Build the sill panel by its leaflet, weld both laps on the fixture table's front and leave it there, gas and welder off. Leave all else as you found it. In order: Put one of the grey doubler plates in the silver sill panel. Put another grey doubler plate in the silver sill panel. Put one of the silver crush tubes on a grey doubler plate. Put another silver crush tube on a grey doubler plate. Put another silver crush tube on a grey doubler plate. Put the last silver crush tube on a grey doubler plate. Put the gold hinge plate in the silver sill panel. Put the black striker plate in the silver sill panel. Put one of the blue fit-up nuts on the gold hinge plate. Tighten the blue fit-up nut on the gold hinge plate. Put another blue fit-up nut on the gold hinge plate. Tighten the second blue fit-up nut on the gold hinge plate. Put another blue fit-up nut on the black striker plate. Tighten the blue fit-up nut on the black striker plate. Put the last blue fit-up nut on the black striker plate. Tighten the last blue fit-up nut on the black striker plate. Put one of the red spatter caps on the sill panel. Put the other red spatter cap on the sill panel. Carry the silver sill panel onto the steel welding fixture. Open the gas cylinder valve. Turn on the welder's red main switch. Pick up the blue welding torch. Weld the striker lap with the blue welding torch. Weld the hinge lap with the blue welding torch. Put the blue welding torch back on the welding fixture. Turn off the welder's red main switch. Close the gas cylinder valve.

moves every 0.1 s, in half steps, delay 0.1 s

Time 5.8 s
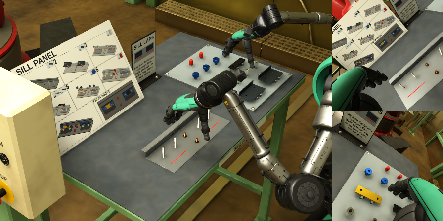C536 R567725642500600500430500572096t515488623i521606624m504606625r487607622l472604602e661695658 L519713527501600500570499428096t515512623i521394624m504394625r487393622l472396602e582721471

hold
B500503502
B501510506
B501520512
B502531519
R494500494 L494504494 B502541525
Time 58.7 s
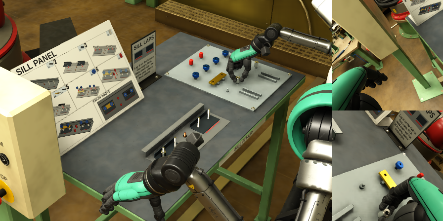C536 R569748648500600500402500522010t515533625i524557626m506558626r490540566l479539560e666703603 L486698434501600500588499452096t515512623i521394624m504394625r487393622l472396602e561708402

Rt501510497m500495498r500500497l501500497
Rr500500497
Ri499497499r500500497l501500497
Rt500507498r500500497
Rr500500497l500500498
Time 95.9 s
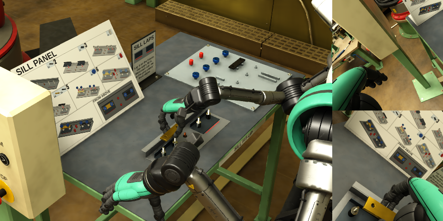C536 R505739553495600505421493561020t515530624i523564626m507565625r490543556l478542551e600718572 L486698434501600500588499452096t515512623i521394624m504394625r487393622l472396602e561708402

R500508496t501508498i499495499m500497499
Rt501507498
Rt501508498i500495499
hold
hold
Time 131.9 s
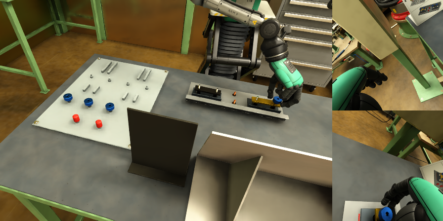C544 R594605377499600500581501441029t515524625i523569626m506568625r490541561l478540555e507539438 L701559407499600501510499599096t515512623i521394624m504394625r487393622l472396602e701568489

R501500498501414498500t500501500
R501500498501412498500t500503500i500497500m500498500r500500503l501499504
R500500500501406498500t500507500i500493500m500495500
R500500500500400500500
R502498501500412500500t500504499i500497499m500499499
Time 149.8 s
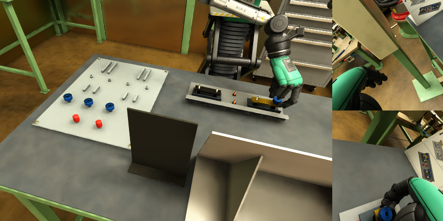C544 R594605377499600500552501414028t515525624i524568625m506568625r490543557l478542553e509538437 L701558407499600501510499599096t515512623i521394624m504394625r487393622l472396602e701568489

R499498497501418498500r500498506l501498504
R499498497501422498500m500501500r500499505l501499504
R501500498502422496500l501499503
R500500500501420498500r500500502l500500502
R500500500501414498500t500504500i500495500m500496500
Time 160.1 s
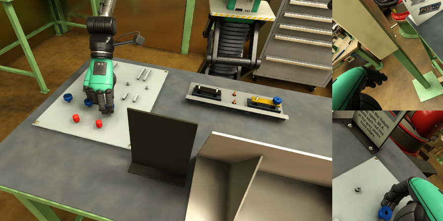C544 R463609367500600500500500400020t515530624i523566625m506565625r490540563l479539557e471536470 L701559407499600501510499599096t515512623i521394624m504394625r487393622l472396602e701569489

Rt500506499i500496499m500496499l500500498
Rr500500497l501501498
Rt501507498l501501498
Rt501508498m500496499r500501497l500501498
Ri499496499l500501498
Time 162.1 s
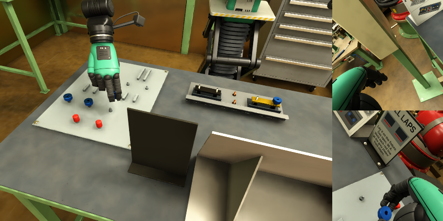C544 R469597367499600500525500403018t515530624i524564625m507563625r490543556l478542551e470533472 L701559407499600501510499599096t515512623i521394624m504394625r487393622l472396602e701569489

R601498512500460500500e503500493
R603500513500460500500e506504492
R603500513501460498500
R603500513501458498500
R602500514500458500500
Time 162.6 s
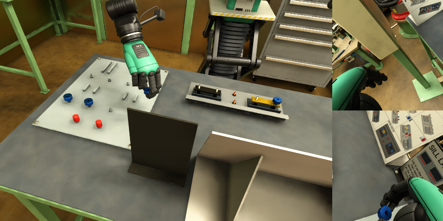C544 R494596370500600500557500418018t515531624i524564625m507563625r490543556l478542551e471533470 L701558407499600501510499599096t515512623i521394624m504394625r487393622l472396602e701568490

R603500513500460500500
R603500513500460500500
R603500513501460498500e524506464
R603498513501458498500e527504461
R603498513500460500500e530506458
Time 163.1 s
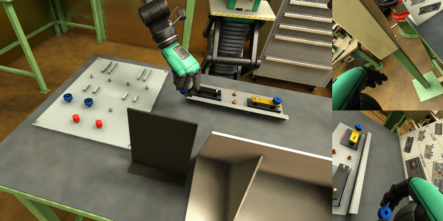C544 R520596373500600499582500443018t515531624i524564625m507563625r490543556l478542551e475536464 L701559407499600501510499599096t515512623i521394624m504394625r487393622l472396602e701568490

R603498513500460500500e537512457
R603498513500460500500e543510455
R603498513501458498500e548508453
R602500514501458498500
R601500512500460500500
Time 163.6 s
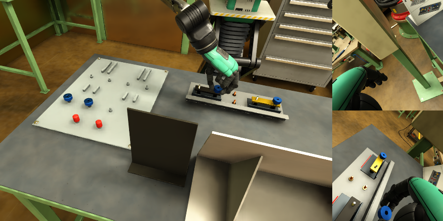C544 R546596376500600500597500475018t515531624i524564625m507563625r490543556l478542551e485538453 L701558407499600501510499599096t515512623i521394624m504394625r487393622l472396602e701568489

R601500512500460500500
R601504512500460500500
R596508514500460500500e574506457
R580514511500466500500e567504465
R560516507500474500500
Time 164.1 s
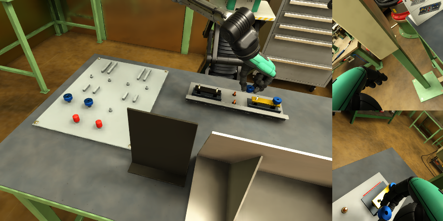C544 R571597379500600500599500511018t515531624i524564625m507563625r490543556l478542551e501540441 L701559407499600501510499599096t515512623i521394624m504394625r487393622l472396602e701568489

R533516505500486500500
R512508503
hold
hold
hold
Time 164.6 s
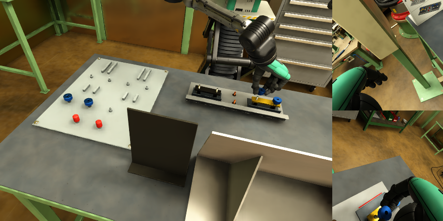C544 R579600380500600500597500523018t515531624i524564625m507563625r490543556l478542551e509541438 L701559407499600501510499599096t515512623i521394624m504394625r487393622l472396602e701569489

hold
R500506500t501512497i499494498m499493497
R498510499i499493498
R498512499t501513497
R498510499t501514496
R500510500
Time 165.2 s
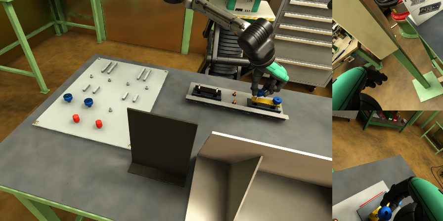C544 R579601380500600500597500523018t515531624i524564625m506562625r490543556l478542551e509542438 L701559407499600501510499599096t515512623i521394624m504394625r487393622l472396602e701569489

R500510500t501513496
R499512502
R500514500500502500500t501508498i499495499m500496498
R500510500500522500500
R500504500500546500500
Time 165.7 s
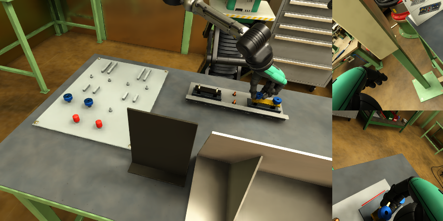C544 R579604380500600500597500522018t516531624i524564625m506562625r490543556l478542551e509544438 L701559407499600501510499599096t515512623i521394624m504394625r487393622l472396602e701569489

R498502499500570500500t500510498e439490527
R498502499500586500500t501511497i498494498m500496499
R498502499500592500500t501512496
R500502500498590499500i499493498m500495498
R500502500498586499500e478492512
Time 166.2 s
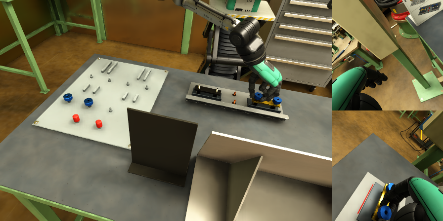C544 R579605380499600501593501464017t515531624i524564625m506562625r490543556l478542551e497541443 L701558407499600501510499599096t515512623i521394624m504394625r487393622l472396602e701569489

R500502500500586500500t501513496
R500502500500590500500i498493498
R501500498500594500500
R501500498500604500500
R502500496499614502500e564534477
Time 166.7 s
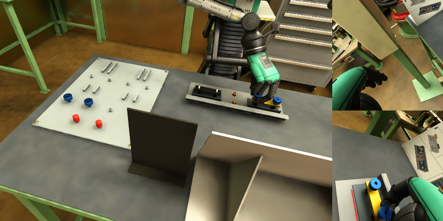C544 R579605381500600500543500410017t515531624i524564625m506562624r490543556l478542551e496543445 L701558407499600501510499599096t515512623i521394624m504394625r487393622l472396602e701569489

R502500496499620502500
R500500496499622502500e597528469
R499500497501622503500
R499500497501614503500t504515496m500496499
R501500498501592503500
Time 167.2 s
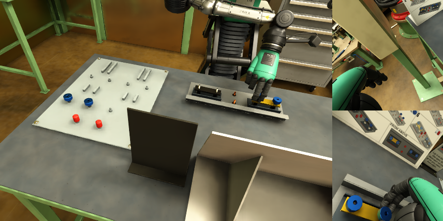C544 R579605380501600499447500415017t513529624i523562625m506561624r490543556l478542551e515551439 L701558408499600501510499599096t515512623i521394624m504394625r487393622l472396602e701568489

R498500499501564503500e564506492
R498500499501532503500
R499500497502512501500
hold
Rt506515496
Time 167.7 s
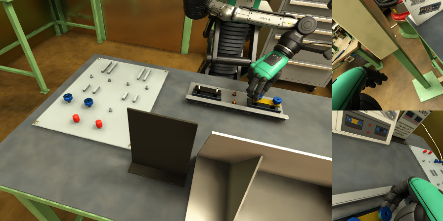C544 R579605380500600499414500449017t513529624i523562625m506561625r490543556l478542551e528553438 L701559407499600501510499599096t515512623i521394624m504394625r487393622l472396602e701568489

Ri500495499
R499500497502488501500t503507498i500498499m500498499
R501500498502466501500t499500500i499500500m500501500
R501498498502438501500t499499500i499501500
R501498498502412501500t499499500i500502500m500502500e419480507
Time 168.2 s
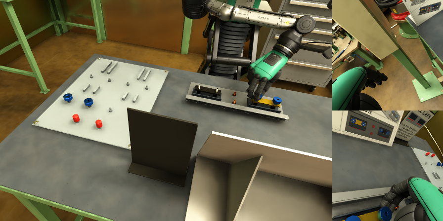C544 R579605380500600499419500442019t514528624i523563625m506562625r490543556l478542551e526553438 L701559407499600501510499599096t515512623i521394624m504394625r487393622l472396602e701568489

R499498502500398500500t500498500i500502500m500502500
R501498503500392500500t500497500i500503500m500503500
R501498503500392500500i500502500e411470526
R499498502500390500500m500502500r500500501
R497498501501392498500t501500500i500502500m500502500r500497503l500500503
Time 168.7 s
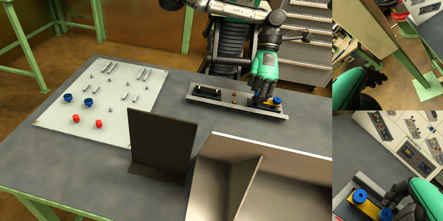C544 R580605380499600500490500401027t513525624i523566625m506566625r490543556l478542551e505547441 L701558407499600501510499599096t515512623i521394624m504394625r487393622l472396602e701569489

R497500501503394499500r500498506l501498505
R500500500503400499500i501502500m501502500r500499504l501498506e471456503
R499498497501410498500t501500500r500500503
R499496497499418497500r500500502l500500502
R499498497501418498500r500500502l500500502
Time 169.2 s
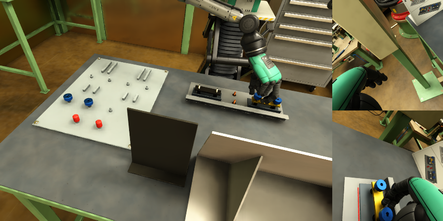C544 R580605381499600500570501429029t514524624i524569625m506569625r490541561l479540557e495538444 L701559407499600501510499599096t515512623i521394624m504394625r487393622l472396602e701569489

R501498498501418498500r500500502
R500498500503414499500r500500502l500499501
R502498501503404499500r500500502
R502498501501396498500t500504500i500497500m500497500r500500502l500499501
R502500501501392498500t500505500i500496500m500496500e604502459
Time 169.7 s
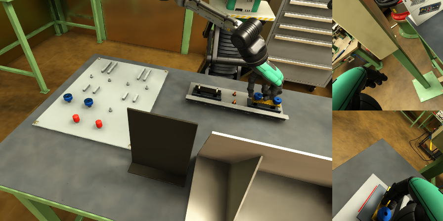C544 R579605380499600500600501494029t515524624i524569625m507569625r490540565l478539559e502542441 L701558407499600501510499599096t515512623i521394624m504394625r487393622l472396602e701569489

R502500501501398498500m500496500
R502498501500418500500t500499500i500496500m500496500
R501498503502452501500t500503499i499500500m499500500l500500499
R499498502501498503500t501508498i499499499m499499499r500500498l501501498
R498498499499540502500t501513497i499497499m500497498r500500497l501500497
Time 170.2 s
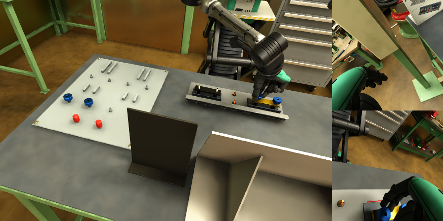C544 R580605380501600500577499563022t515527624i524564625m506564625r490540566l478539560e525542433 L701559407499600501510499599096t515512623i521394624m504394625r487393622l472396602e701569489

R497500501499576502500t501514496i500496499m500496498l501500497e403504525
R499498502499598502500r500500497
R501498503500608500500t503512497i499494499m500496500r500500497l501500498
R503498503501608498500m500496499l500500498
R503498503501598498500t504512497m500496499r500500497l500500498e432472528
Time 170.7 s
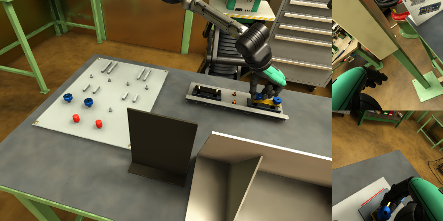C544 R579605380499600500600501507017t513531623i524564625m506562624r491540562l479539556e505542439 L701558407499600501510499599096t515512623i521394624m504394625r487393622l472396602e701568489

R503498503498590499500l500500498
R503498503498584499500r500501497l500501498e471478512
R503498503500582500500
R503500503500584500500
R504500502498592499500t505513497i499494498r499501499l500501499
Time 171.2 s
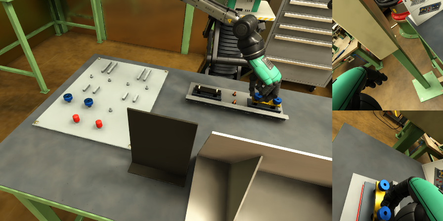C544 R579605380499600501576501435017t513530624i523563625m506562624r491541558l479540553e495537444 L701558407499600501510499599096t515512623i521394624m504394625r487393622l472396602e701568489

R504498502498602499500
R504498500498608499500
R506498500498610499500r500501499l500501499e565530473
R506498500497610501500
R505498498499610502500
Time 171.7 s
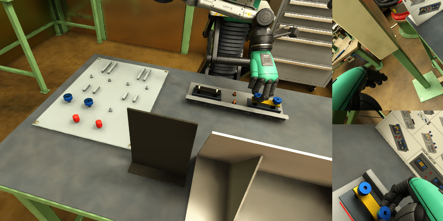C544 R579605381501600501500501400017t514530624i523563625m506561624r490542557l478541551e502544442 L701558407499600501510499599096t515512623i521394624m504394625r487393622l472396602e701568489

R505498498499610502500e601526475
R505498498499608502500
R505498498499588502500
R503498499499564502500
R503498497499534502500
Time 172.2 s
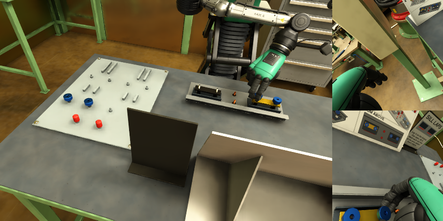C544 R579605381500600501419501441017t514530624i523563625m506562624r490542556l478542551e526551437 L701558407499600501510499599096t515512623i521394624m504394625r487393622l472396602e701568489

hold
R503498497498504499500
hold
hold
R502498496498478499500t503507498i500496499m500498499e479490498
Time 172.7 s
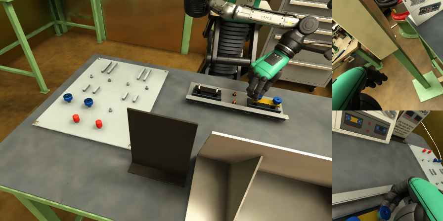C544 R579605381500600501414500450017t514531624i523564625m506562624r490542556l478542551e528551437 L701558407499600501510499599096t515512623i521394624m504394625r487393622l472396602e701568489

R502498496498454499500t500501500i500499500m500499500
R502498496498426499500t500499500i500501500m500501500
R502500496498406499500t500499500i500502500m500502500e416478510
R501500498500394500500t500498500i500502500m500502500
R500498500500392500500t500498500i500503500m500502500
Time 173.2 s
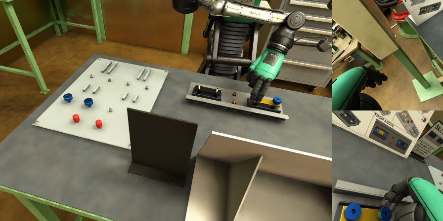C544 R580605380500600500444500417021t514528624i523565625m506564625r490542556l478542551e516548438 L701559407499600501510499599096t515512623i521394624m504394625r487393622l472396602e701568489

R500498500500392500500t500498500i500501500m500502500e415470527
R497500501499392497500
R498498499501392498500t500498500m500501500r500500501l500500501
R497500501501396498500i500501500m500501500r500500503l500498504e457464515
R500498500501404498500t501499500m500502500r500499503l500499503e478456502
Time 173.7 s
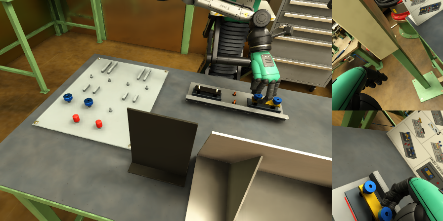C544 R580605381499600501534501406026t514526625i523567625m506567625r490542556l478542551e498541443 L701558407499600501510499599096t515512623i521394624m504394625r487393622l472396602e701568489

R499498497501416498500r500498506l501498505
R500498496499422497500i500501500m500501501l500500503
R501498498502422496500r500500504l500500503
R500498500502420496500r500500502l500500502
R500498500501414498500r500500502
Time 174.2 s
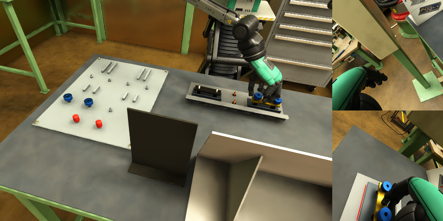C544 R579605380499600500589501454029t515525624i523568625m506569625r490540563l478540557e496536443 L701559407499600501510499599096t515512623i521394624m504394625r487393622l472396602e701568489

R500500500500404500500r500500502
R502500501500396500500t500506500i500496500m500494500l501499501
R502500501501392498500r500500501e608502458
R502500501501402498500t500505500i500496500
R502498501500424500500t500502499i500501500m500499499
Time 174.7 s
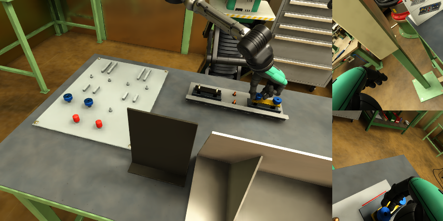C544 R579605380500600500594500534022t515528625i524566625m506564626r490540566l479539559e513542436 L701559407499600501510499599096t515512623i521394624m504394625r487393622l472396602e701568489

R502498501499460502500t500508498i500499500m500498499r500500499l500500499
R500498500499506502500t501513496i499496499m500495498r500500497l500500497
R500500500499548502500t501516496i499494499m500495498l501500497
R499500502501582503500r500500497e400502526
R499498502499600502500t502515496i500495499m500495498r500500497l501501498
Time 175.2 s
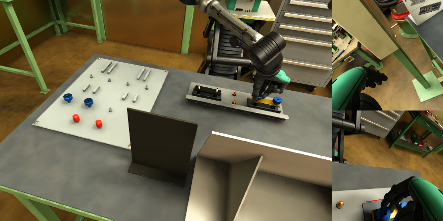C544 R580605380501600500585499552018t515529624i523563625m506561624r490540564l479539557e520541434 L701559407499600501510499599096t515512623i521394624m504394625r487393622l472396602e701568489

R499498502499608502500r500500497l500500498
R501500503500606500500r500500497l500500498
R501498503500594500500r500500497l500500498e438466524
R503498503498584499500l500501498
R503500503498580499500t503513496i499496498r500501498l500501498e475472509
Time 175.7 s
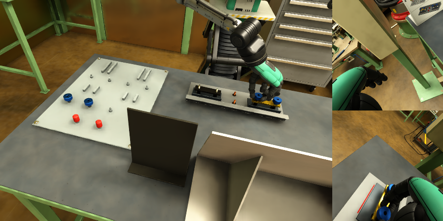C544 R579605380499600501595501470018t514530624i524563625m506561624r490540559l479539554e498538442 L701559407499600501510499599096t515512623i521394624m504394625r487393622l472396602e701569489

R503500503498578499500
R503500503498578499500i499496499r499501498l500501499
R503498503498586499500t503514496
R504498502498598499500i499495499r500501499l500501499
R506498500498606499500r500502499
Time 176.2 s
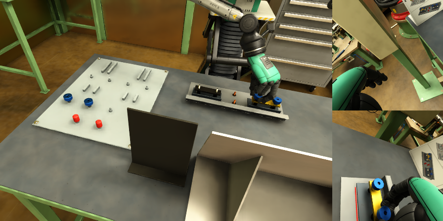C544 R579605380499600501555501416018t515530624i523564625m506561624r490541557l478541551e495535443 L701558407499600501510499599096t515512623i521394624m504394625r487393622l472396602e701568489

R506498500498608499500t503514496e560530475
R504498500498608499500
R504498500497610501500e588524470
R505498498497610501500
R505498498499610502500
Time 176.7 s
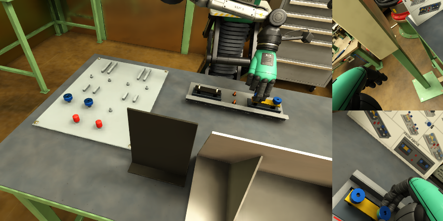C544 R579605381501600501467501406018t515530624i523563625m506561624r490543556l478541551e509543438 L701558407499600501510499599096t515512623i521394624m504394625r487393622l472396602e701568489

R505498498499592502500
R505498498497568501500e566510493
R503498497497540501500
hold
hold
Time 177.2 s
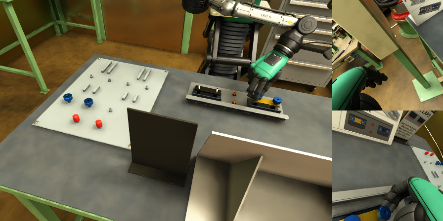C544 R579605381500600501415501448018t515530624i523564625m506562624r490543556l478541551e527548435 L701558407499600501510499599096t515512623i521394624m504394625r487393622l472396602e701568489

R503498497498480499500t504512497
R502498496496456498500t502505499i500498499m500497499
R502498496496426498500t499500500i500499500m500501500
R502498494496404498500t499499500i500501500e416474510
R503498497498392499500t499498500i500502500m500502500
